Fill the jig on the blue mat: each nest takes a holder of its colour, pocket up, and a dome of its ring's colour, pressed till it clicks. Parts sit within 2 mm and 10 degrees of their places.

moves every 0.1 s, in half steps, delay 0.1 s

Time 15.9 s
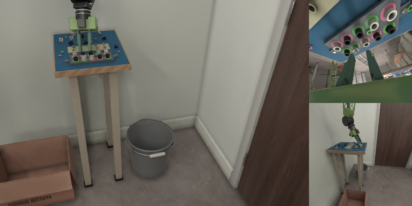C536 R432641532507587452600492499031e401484513

R519496508514530494500
R519496508514532494500
R519498508514532496500
R519502508514530496500
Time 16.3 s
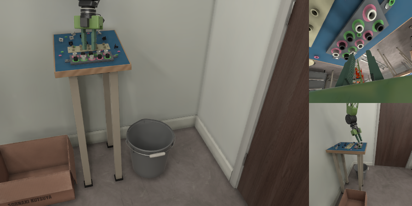C536 R436640534501592461596488474031e406481509

R521502506514530494500
R521502508514532494500
R518502510514532494500
R521504508514530494500
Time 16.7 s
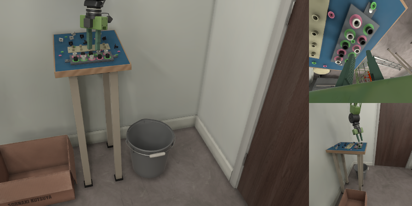C536 R439640535497595470588488454031e411480505

R519504508514530494500
R519506508514532494500
R517508507514532494500
R515508505514530494500
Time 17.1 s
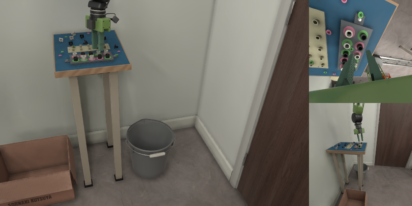C536 R444641537495598482572491431031e415478502

R511508505514530494500
R511510505514530494500
R507510504512528493500
R505510504510522495500
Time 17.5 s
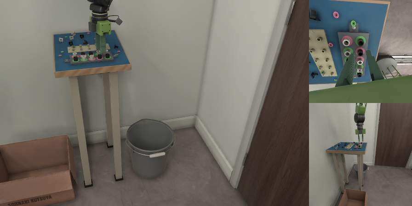C536 R447643538497600493556496417031e418477499

R501508502507514496500
R502508501505510497500
hold
hold
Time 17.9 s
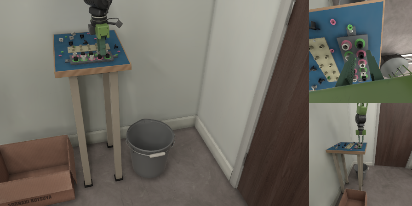C536 R448645539500600500542500409031e418477499

hold
R498508499
R498516499
R500518500
R500516500
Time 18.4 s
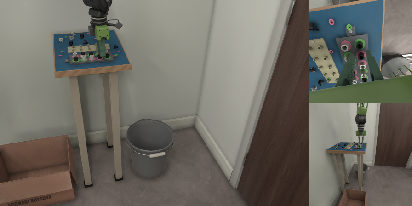C536 R447647539500600500541500409031e419479499

R500514500
R500512500
R500508500
R498506499
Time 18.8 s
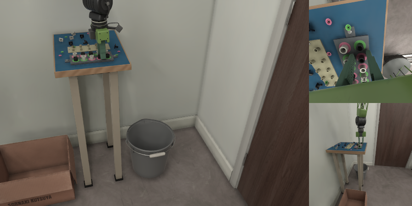C536 R448650539500600500541500409031e419481500

R499504498
R497502497
R493500496
R488500497
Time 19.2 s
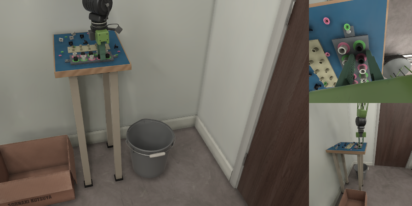C536 R447651538500600500541500409031e419482501

R487500494
R485500494
R485500494
R487500494
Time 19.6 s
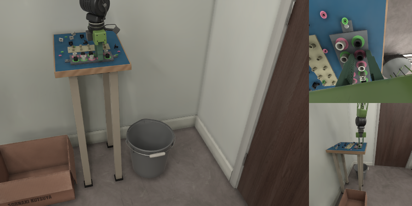C536 R444651537500600500541500409031e418481501

R490500497
R494500498
hold
hold
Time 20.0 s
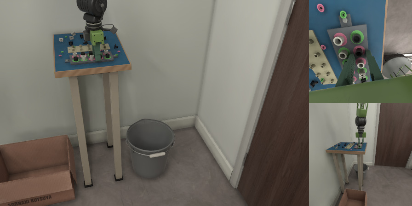C536 R442651536500600500541500409031e417480501

hold
R500484500
R500470500500498500500
R498468499500490500500
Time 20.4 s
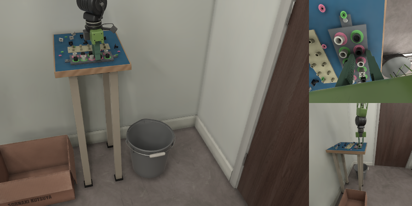C536 R442649536500600500541500409031e417479501

R498478501500480500500
R498484501500472500500
R498484501500468500489
R497486503500466500500
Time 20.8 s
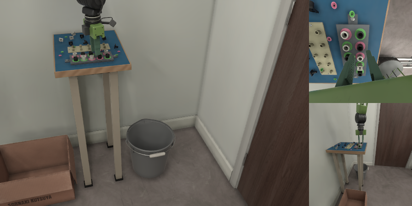C536 R442644536500600500556500417031e415475499

R495488503500464500500
R493490502500464500500
R493492504500464500500
R494494505500466500500
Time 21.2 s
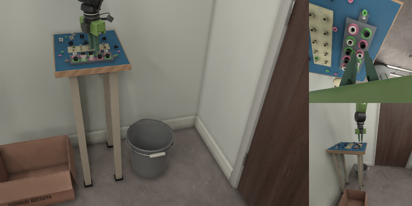C536 R441642537500600501574500433020e414472499

R494496505499466502500
R493498504499466502500
R493500504500464500500
R493502504501464498500
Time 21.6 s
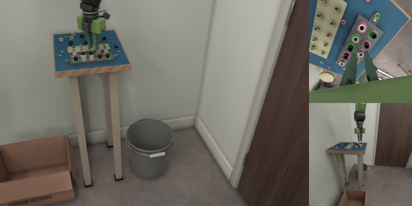C536 R439641538500600500591501458020e413472499

R493504504500466500500
R491506503500466500500
R493506504500464500500
R493508504500464500500
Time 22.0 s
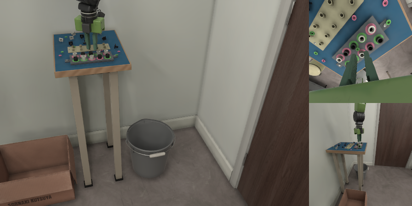C536 R437642539500600500599500484020e412472500

R495510503500466500500
R495512503500466500500
R495514503500466500500
R498514501500470500500
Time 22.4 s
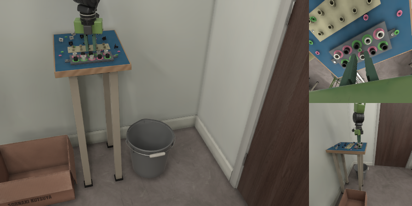C536 R436644539500600500599500510020e411474501

R499512502500476500500
R500510500500482500500
R500510500500490500500
R500506500500496500500
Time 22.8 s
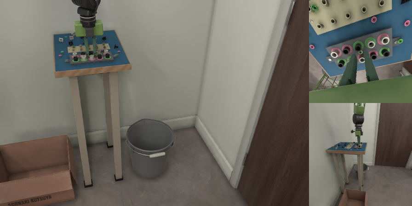C536 R436646540500600500596500527020e412476503

hold
hold
R500506500
R502510501
R502514501
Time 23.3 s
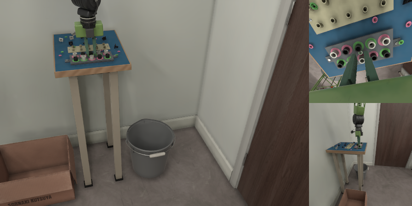C536 R436647540500600500596500528020e412477503

R500514500
R500512500
R500510500
R500506500
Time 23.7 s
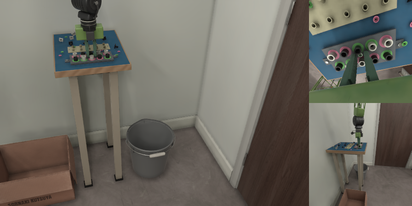C536 R436650540500600500596500528020e412480504

R500504500
R500502500500500500490
hold
hold
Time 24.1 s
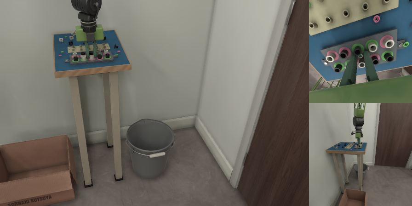C536 R436651540500600500596500528019e413481504

hold
R500498500
R500486500
R500474500
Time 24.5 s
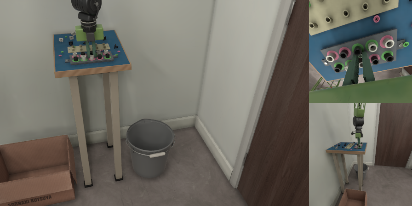C536 R436651540500600500596500528012e413480504

R495464494501508498500
R489464488502516499500
R479472479502520501500
R477484472500520500500
